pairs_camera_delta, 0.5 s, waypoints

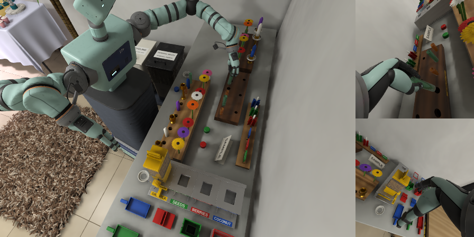R -227 64 583, 9 49 87, 84 44 -33, 81, tips 13 -10 103, 18 89 104, 3 90 105. L 293 -247 1019, 6 54 84, -33 -78 53, 11, tips 13 -28 104, 18 -50 105, 3 -53 105. Base. Camera 898, -7 -54 -84

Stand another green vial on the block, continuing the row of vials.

R: position x=+0 y=+0 z=+0 thumb thumb_x=+0 thumb_y=+0 thumb_z=+0 index index_x=+0 index_y=+0 index_z=+0 | L: position x=+5 y=+11 z=+17 rotation rx=+0.2 ry=+0.3 rz=-0.1 grip=-11 thumb thumb_x=+0 thumb_y=-11 thumb_z=-4 index index_x=-1 index_y=+6 index_z=-2 middle middle_x=+1 middle_y=+7 middle_z=-3 | base forward=+0 left=+0 turn_left=+0.0
